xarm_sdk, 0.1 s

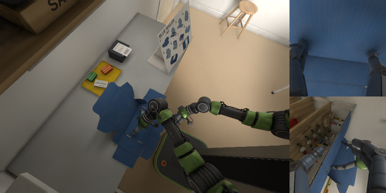R 347 -60 821, 48 84 -27, -18 39 90, 60, tips 0 -39 145, 12 38 146, -12 38 146. L 517 20 818, 30 0 -96, -8 100 -2, 126, tips 0 75 145, 12 -75 146, -12 -74 147. Base. Camera 470 178 1617, 10 -38 -92, -89 -45 9
right.set_servo_cartesian([347.0, -59.9, 820.8, 106.5, 19.5, 156.1])
right.set_gripper_position(401)
right.move_thumb(0.0, -38.7, 145.2)
right.move_index(11.5, 38.0, 146.4)
right.move_middle(-11.5, 37.9, 146.3)
left.set_servo_cartesian([517.2, 19.7, 817.7, -178.6, 17.1, -175.0])
left.set_gripper_position(850)
left.move_thumb(0.0, 75.5, 145.3)
left.move_index(11.5, -75.3, 145.7)
left.move_middle(-11.5, -74.1, 146.7)
base.move(0.0, 0.0, 0.0)

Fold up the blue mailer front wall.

right.set_servo_cartesian([360.4, -60.7, 843.6, 106.8, 19.4, 156.1])
right.set_gripper_position(402)
right.move_thumb(0.0, -38.9, 145.2)
right.move_index(11.5, 38.3, 146.4)
right.move_middle(-11.5, 38.3, 146.4)
left.set_servo_cartesian([515.5, 18.5, 806.1, -179.5, 17.0, -175.8])
left.set_gripper_position(798)
left.move_thumb(0.0, 62.2, 149.7)
left.move_index(11.5, -65.7, 149.1)
left.move_middle(-11.5, -73.6, 146.8)
base.move(-0.1, 0.0, 0.0)
